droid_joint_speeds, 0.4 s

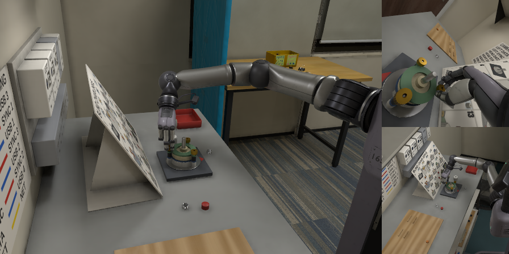R joints 118 85 55 65 -41 -75 -82, 442 -464 73, 7 10 -99, 59 80 12, 10, tips 13 28 104, 21 50 105, 5 51 105, -8 35 48. Torso joints 661. Base. Camera 872 263 546, -51 -74 -43, -83 56 4

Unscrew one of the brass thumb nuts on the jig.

[-0.47, -0.65, -0.07, -0.98, 0.41, -0.83, -1.00, 1.00, 0.000, 0.000, 0.000, 0.000, 0.000, 0.000, 0.000, 0.000, 0.000, -0.003, 0.002, -0.002, 0.000, 0.000, 0.000, 0.000]
